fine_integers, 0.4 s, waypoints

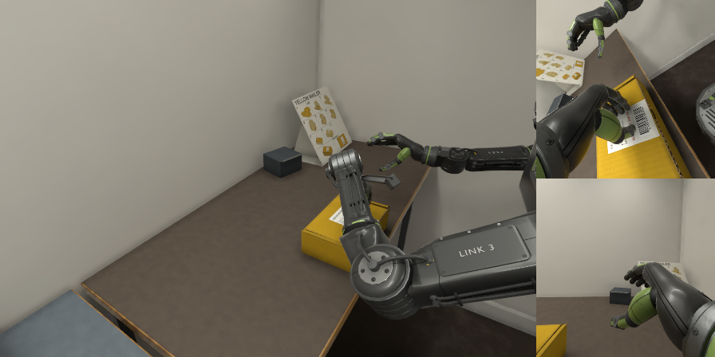R 434 -336 965, 83 33 -46, 56 -44 70, 80, tips 15 -1 124, 21 94 125, 4 94 125, -13 95 121, -28 96 107. L 423 -87 888, -1 -2 -100, 7 100 -2, 29, tips 15 -25 124, 21 -69 125, 4 -69 125, -13 -70 122, -27 -72 109. Base. Camera 288 669 1396, 43 -78 -46, -89 -46 -4
43422,-33630,96493,19750,14814,14564,7990,1475,-65,12440,2137,9402,12525,353,9448,12546,-1285,9469,12129,-2815,9574,10676,42253,-8733,88794,-1129,-31327,284,2940,1472,-2495,12412,2109,-6923,12540,392,-6947,12529,-1286,-7022,12151,-2738,-7169,10948,0,0,0

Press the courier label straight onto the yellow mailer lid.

43350,-33534,96484,19686,14823,14662,7973,1477,-116,12418,2133,9421,12522,357,9466,12547,-1281,9487,12127,-2784,9494,10746,42878,-8632,88394,-1151,-31336,299,3204,1077,-2198,12506,2117,-6996,12520,382,-7013,12568,-1289,-6959,12154,-2742,-7153,10947,-40,-7,-1
